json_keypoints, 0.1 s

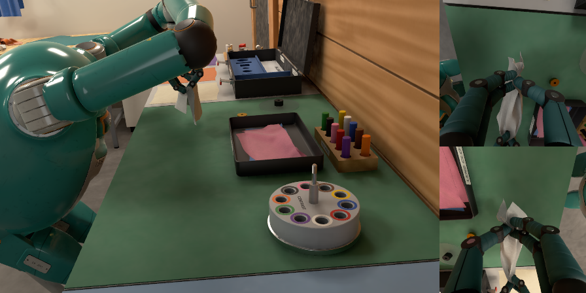R 387 29 141, -1 0 -100, -100 8 1, 0, tips 0 -11 143, 12 4 142, -12 0 146. L 405 197 138, 1 0 -100, 100 -7 1, 0, tips 0 10 142, 12 -1 143, -12 -1 146. Base. Camera 381 -1054 433, 8 91 -40, 99 -11 -7
{"right": {"points": [388.4, 29.4, 260.9, 397.1, 28.3, 140.8, 377.2, 29.8, 141.0], "thumb": [0.0, -10.7, 142.6], "index": [11.5, 3.6, 141.9], "middle": [-11.5, -0.2, 145.7]}, "left": {"points": [404.0, 197.1, 257.5, 415.1, 196.7, 137.6, 395.2, 198.1, 137.4], "thumb": [0.0, 10.1, 141.8], "index": [11.5, -1.2, 143.4], "middle": [-11.5, -1.0, 145.9]}, "base": [0.0, 0.0, 0.000]}

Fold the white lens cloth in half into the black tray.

{"right": {"points": [388.3, 29.3, 260.8, 397.0, 28.0, 140.7, 377.1, 29.5, 140.9], "thumb": [0.0, 10.6, 130.6], "index": [11.5, -6.2, 136.8], "middle": [-11.5, -22.7, 132.5]}, "left": {"points": [404.2, 196.8, 257.6, 415.2, 196.4, 137.7, 395.3, 197.8, 137.5], "thumb": [0.0, -10.1, 130.5], "index": [11.5, 13.2, 135.0], "middle": [-11.5, 21.0, 132.9]}}
